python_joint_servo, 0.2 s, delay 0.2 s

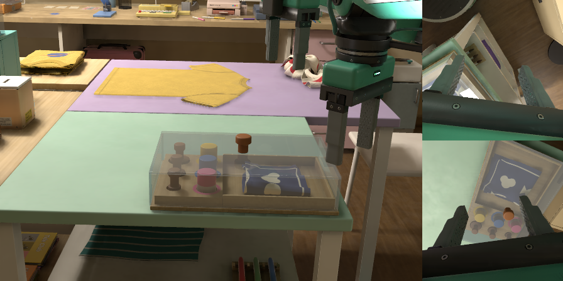R joints 104 41 -77 123 -69 103 -119, 424 -143 224, 0 0 -100, -41 91 0, 70. L joints 118 40 -101 132 111 -82 41, 387 129 160, 0 0 -100, 73 68 0, 74. Torso joints 468. Base. Camera 640 801 424, -9 -93 -35, -100 8 2
right.servo_j([1.810, 0.721, -1.340, 2.151, -1.205, 1.790, -2.074])
right.gripper.move(0.070)
left.servo_j([2.064, 0.706, -1.765, 2.303, 1.935, -1.429, 0.715])
left.gripper.move(0.074)
torso.move(0.468)
base.move(0.000, 0.000, 0.000)

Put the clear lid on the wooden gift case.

right.servo_j([1.832, 0.743, -1.315, 2.169, -1.158, 1.813, -2.065])
left.servo_j([2.064, 0.705, -1.765, 2.302, 1.934, -1.429, 0.715])
